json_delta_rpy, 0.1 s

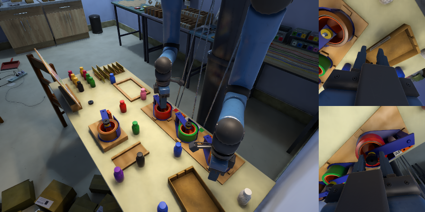R 236 -77 81, 0 0 -100, -49 -87 0, 38. L 346 345 91, 0 0 -100, 87 50 0, 29. Base. Camera 701 482 694, -47 -59 -66, -78 62 0

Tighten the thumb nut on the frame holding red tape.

{"right": {"position": {"x": 0.1, "y": -0.1, "z": -0.4}, "rotation": {"roll": 0.0, "pitch": -0.2, "yaw": 11.2}}}
